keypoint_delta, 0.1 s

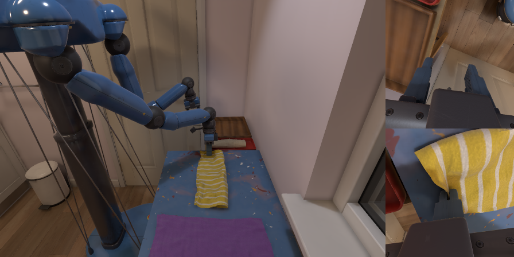R 59 660 904, -1 99 -15, -5 -16 -99, 2. L -14 562 1169, 14 99 2, -98 14 -12, 51. Base. Camera 1504, -2 48 87, 100 5 0

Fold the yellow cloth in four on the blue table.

R500504502501501505500500496 L500500500 B500500500
